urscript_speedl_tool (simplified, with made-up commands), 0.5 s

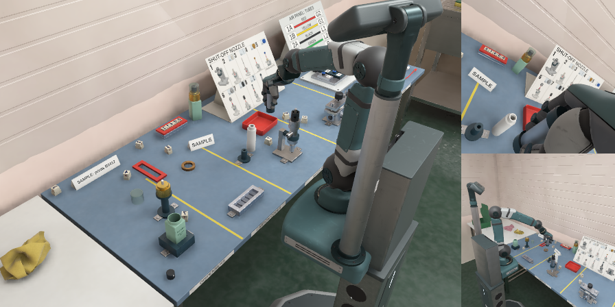R 142 780 1329, 0 100 -1, -40 0 92, 15, tips 15 29 124, 24 59 126, 6 59 125. Base. Camera 1058, 0 60 80, 100 0 0

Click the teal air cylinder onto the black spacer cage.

speedl(in_tool([-0.194, 0.024, 0.019, 0.00, 0.00, 0.46]), a=5)
rq_move(254)
set_thumb([0.000, 0.000, 0.000])
set_index([0.000, 0.000, 0.000])
set_middle([0.000, 0.000, 0.000])
set_base([0.000, 0.000, 0.000])
